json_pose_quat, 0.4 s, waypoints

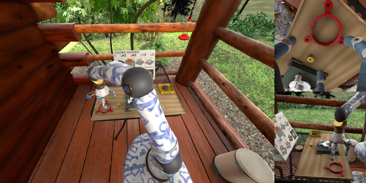R 470 286 833, 1 -1 -100, 100 -3 1, 109, tips 0 -63 147, 54 31 147, -54 31 146. Camera 19 137 1378, 67 -12 -73, -18 -98 0
{"arm": {"position": [0.470, 0.286, 0.833], "rotation": [0.006, 0.718, 0.696, -0.002], "gripper": 0.109, "thumb": [0.000, -0.063, 0.147], "index": [0.054, 0.031, 0.147], "middle": [-0.054, 0.031, 0.146]}}

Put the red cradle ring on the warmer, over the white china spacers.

{"arm": {"position": [0.472, 0.317, 0.785], "rotation": [0.005, 0.742, 0.671, 0.002], "gripper": 0.110, "index": [0.054, 0.032, 0.146], "middle": [-0.055, 0.032, 0.146]}}
